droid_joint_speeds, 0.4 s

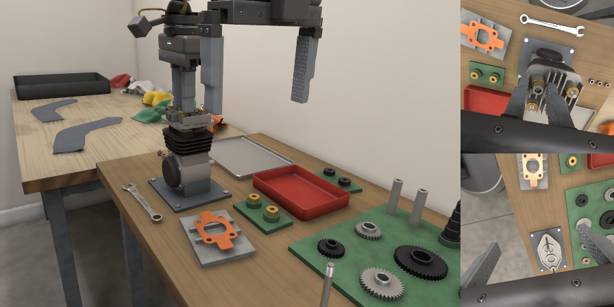R joints 132 41 -128 124 -66 21 -106, 442 -299 266, 0 0 -100, 100 6 0, 110. L joints 125 -12 -128 100 -40 27 -154, 457 -34 199, 0 0 -100, -7 100 0, 26. Torso joints 766. Base. Camera 235 -590 339, 47 80 -37, 87 -49 3

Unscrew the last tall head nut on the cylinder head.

[0.00, 0.00, 0.00, 0.00, 0.00, 0.00, 0.00, 0.00, 0.00, 0.01, 0.00, 0.01, 0.00, 0.00, 0.00, 1.00, 0.000, 0.000, 0.000, 0.000]
